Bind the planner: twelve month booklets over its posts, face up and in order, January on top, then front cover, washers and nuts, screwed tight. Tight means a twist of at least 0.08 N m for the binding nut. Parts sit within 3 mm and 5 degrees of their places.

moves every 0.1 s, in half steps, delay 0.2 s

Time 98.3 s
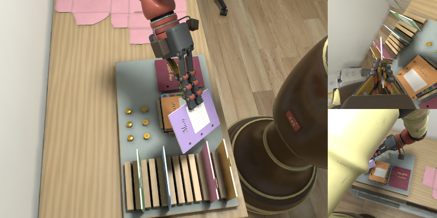C564 R519644325535560428446576536003e558520358

R505522539483524479500
R507524538483524479500
R507526538482524477500
R505528539482526477500
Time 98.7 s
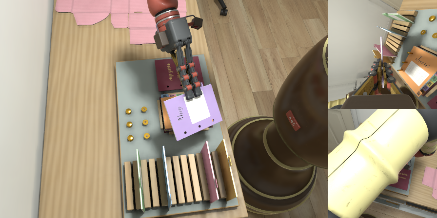C564 R519649333531546416464587534003e555529367

R503528540483526479500
R505530539484524478500
R506538536484522478500
R506546530486520482500
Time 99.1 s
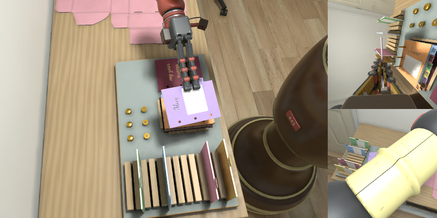C564 R520655342520529406485595526003e553542380

R503546518492514490500
R502540506
R503522497
R503506497
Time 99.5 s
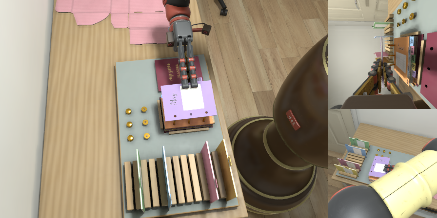C564 R521666348511519402498598519003e553559390

R502496499500500500500
hold
hold
hold
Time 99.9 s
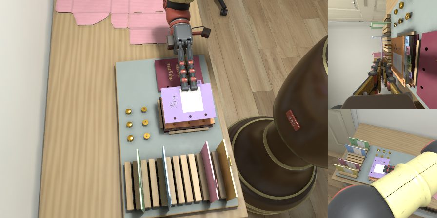C564 R521668347511519402499598519003e552560390

hold
R503496497
R505496496
Re490498502
hold
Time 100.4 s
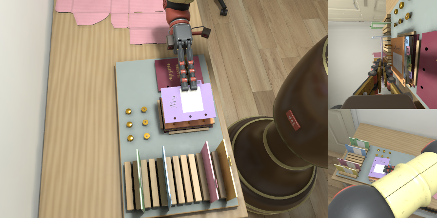C564 R521668347511519402499598519003e552560390

hold
hold
R504504498
R504512498
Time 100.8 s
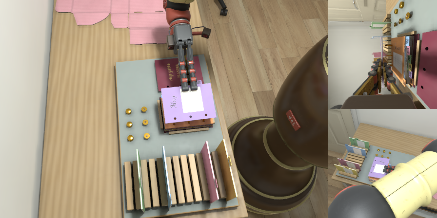C564 R521667347511519402499598519003e552559391

R501516497
R501514497
R502514499
R504516498
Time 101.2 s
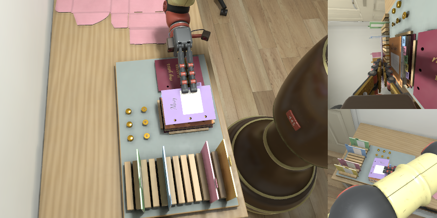C564 R521671347512518402498598518003e551563391

hold
hold
R503496497
hold
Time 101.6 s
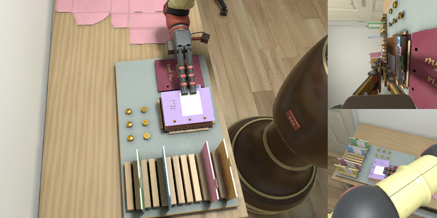C564 R521673347511519402499598519003e551565391

R503500497
R501508497502500499500
R502516499503500501510
R504514498503500501503
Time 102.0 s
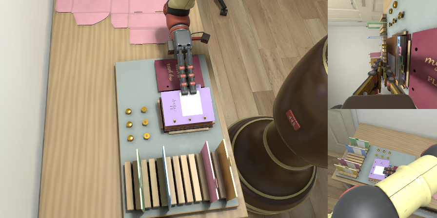C564 R521674347511519402498598519003e551565391

R504506498
hold
hold
hold
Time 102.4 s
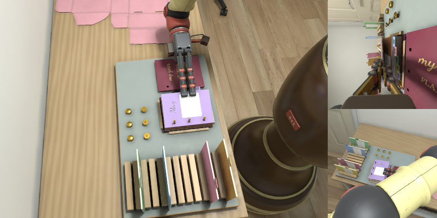C564 R521677347511520403498598520006e551567391

hold
hold
R500494515
R497490529
R499480533502496504500
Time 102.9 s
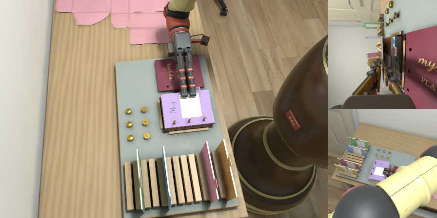C564 R521676348511520403498598520008e551567392

R504472524505492507500
R509470496510486513500
R518472464517478519500
R521472450518474523500
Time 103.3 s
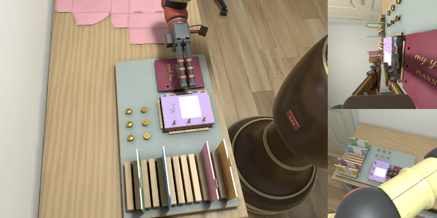C564 R521673354514523404494597522008e552564394

R521472450519472525500
R519476453519472525500
R518474456518474523500
R520474455518474523500
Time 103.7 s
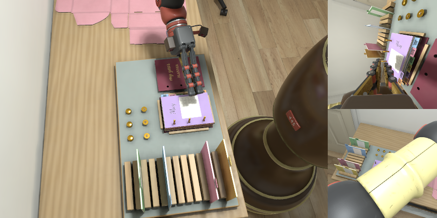C564 R524668343526539412473591532008e551550383

R519476453518474523500
R519476451521474524500
R519476453520474522500
R518476454518474523500
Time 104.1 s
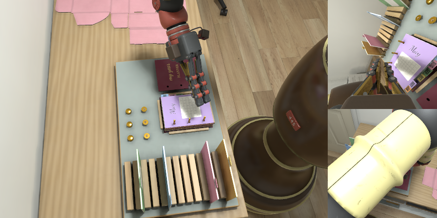C564 R529663332534558426448577537008e554531366

R518478456518474523500
R518480456518474523500
R519480453518474523500
R519480453518474523500
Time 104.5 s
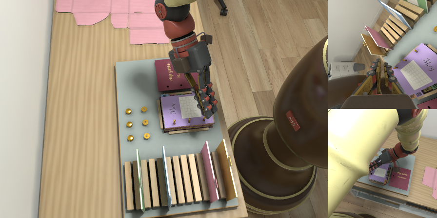C564 R532659322536573442429562535008e561518352

R518480454519474525500
R518482454518474523500
R518482454518474523500
R518482454518474523500
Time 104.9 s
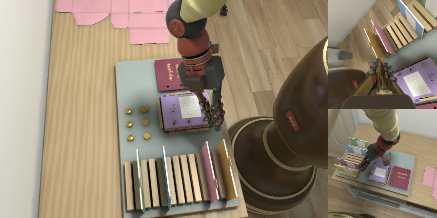C564 R536655312531586460414543526008e571507338

R518482454518474523500
R518484454516474524500
R516486454516474524500
R517486456518474523500
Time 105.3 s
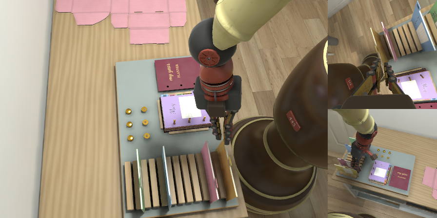C564 R539653302521595478404524513008e582499326

R517486456518476523500
R517490456516476524500
R516498461516476522500
R511516474510484513500
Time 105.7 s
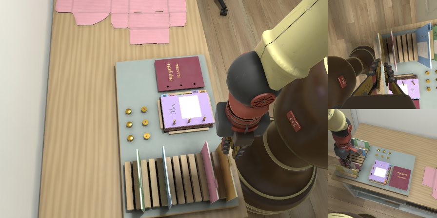C564 R542651292507600495400506496008e592494317

R505532491
R499526503
R500508504498500501500
hold
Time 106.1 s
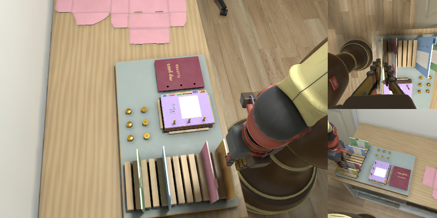C564 R543656288501600500401501489008e591496312

hold
hold
hold
R499498503
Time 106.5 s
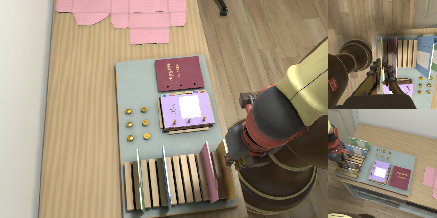C564 R544656288500600500401500489008e592496313

R498498505
hold
hold
hold
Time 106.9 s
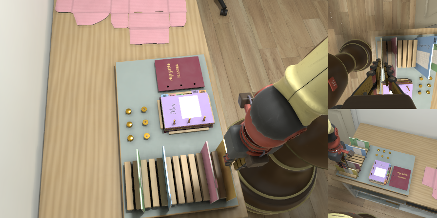C564 R543656289501600500401501489008e591496313

R503514503
R502530504
R501538502
R498532501500500500492
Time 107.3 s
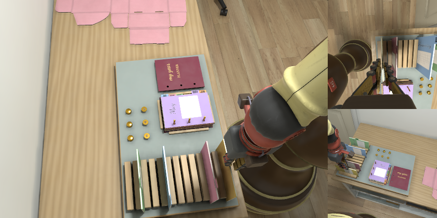C564 R544659289501600500401501489008e590497312

R501520502
R503504503
hold
hold
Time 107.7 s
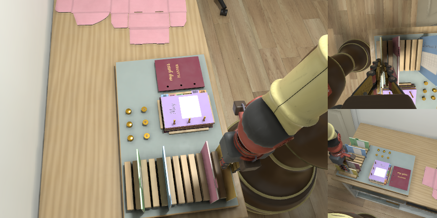C564 R543665289501600500401501489005e585502310

R501498502
hold
hold
hold
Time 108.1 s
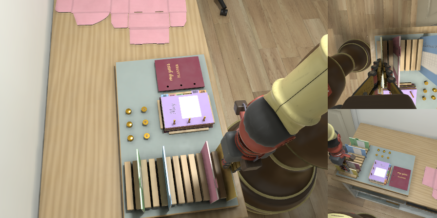C564 R543665289501600500401501489003e585502310

hold
hold
R503496503
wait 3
R501472502
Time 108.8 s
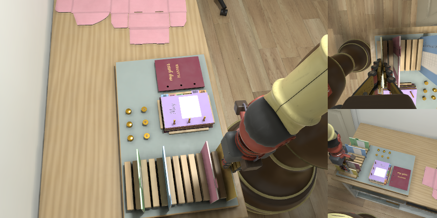C564 R543665289501600500401501489003e586502310

R501446502
R502418504
R502404506
R498400512496506495500
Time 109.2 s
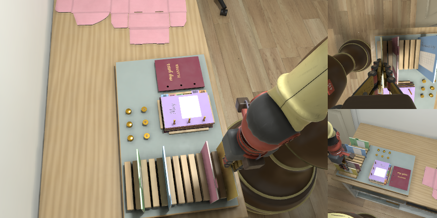C564 R543657289501600500401501489003e592496313

R493412520493512488500
R487446531487520479500
R484482539484524476500
R483502544481526475500
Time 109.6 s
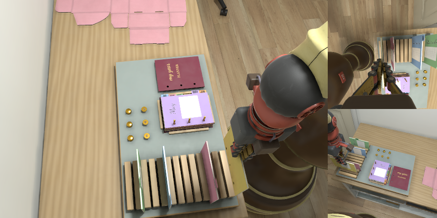C564 R543638292505600495400505495003e600488321

R487504542482526477500
R489504541482526477500
R490506543482524477500
R487506542482524477500
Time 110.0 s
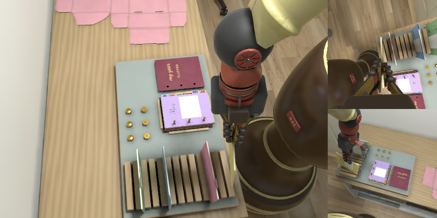C564 R539638300521596479404524512003e590492328

R485508541482526477500
R485508541482526477500
R487510542482526477500
R488510540484526476500
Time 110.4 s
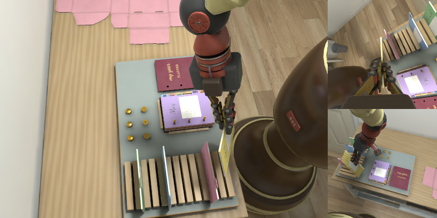C564 R536640309531587461413543525003e578499337

R488512540482524477500
R488514540483524479500
R488514540483526479500
R487514538482526477500
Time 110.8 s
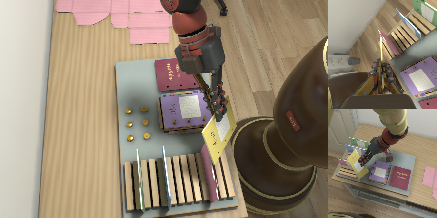C564 R533643318536574443428561533003e568508349

R486516538482524477500
R486518538482524477500
R486518538482526477500
R487518538482526477500
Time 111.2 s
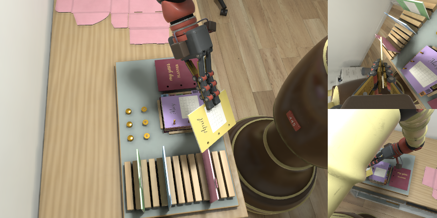C564 R529647327536559428446576536003e560520361

R487518538482526477500
R487520538484526476500
R487522538484526476500
R487524538483526479500
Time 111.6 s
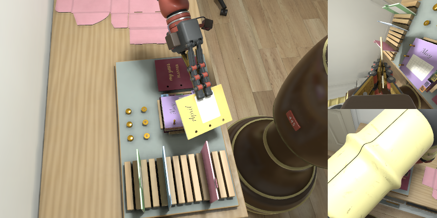C564 R526652335529542414468589533003e555534374

R485526537483526479500
R487532536483524479500
R487540531485522480500
R492544518491514489500
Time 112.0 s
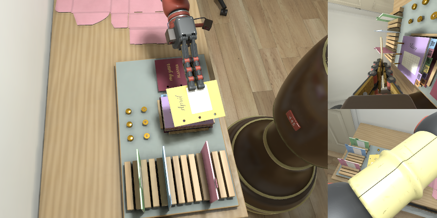C564 R522658344518526405489596524003e553549386

R500542504497506497500
R503524497
R503506497
hold
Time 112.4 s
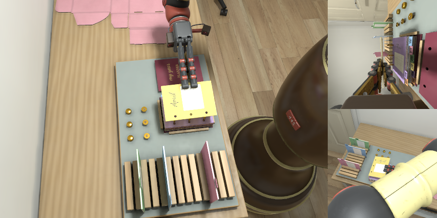C564 R521667348512518402499598518003e552560391

hold
hold
hold
R503496497
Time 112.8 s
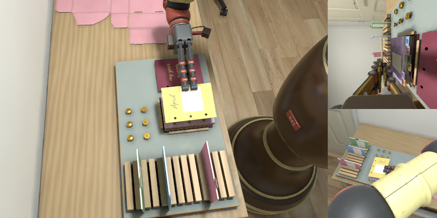C564 R521667348511519403498598519003e552559391

hold
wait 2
R501504497
R501512497500502500500
R501516497
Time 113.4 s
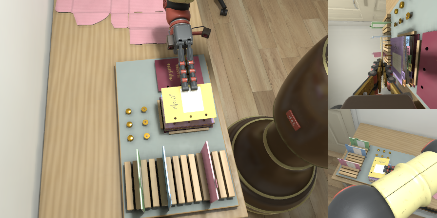C564 R521668347511519403498598519003e552560390

R502516499
R504514498
R504512498
R504508498
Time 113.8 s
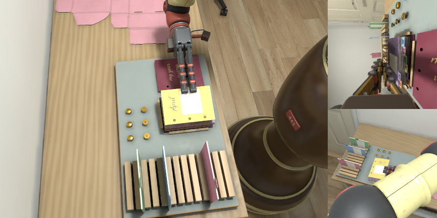C564 R521672347511519402499598519003e551563391

hold
hold
R501496497
hold
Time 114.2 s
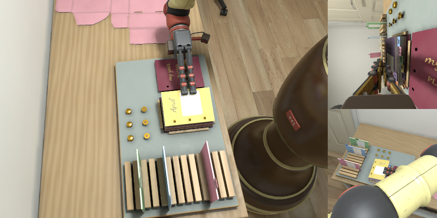C564 R521674347511519402499598519003e551565391

hold
R502504499
R502510499502500499510
R502508499502500499503
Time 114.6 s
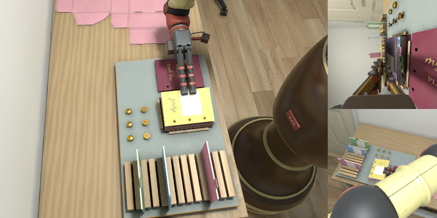C564 R521674347511519402498598519003e551565391

R502502499
hold
hold
hold
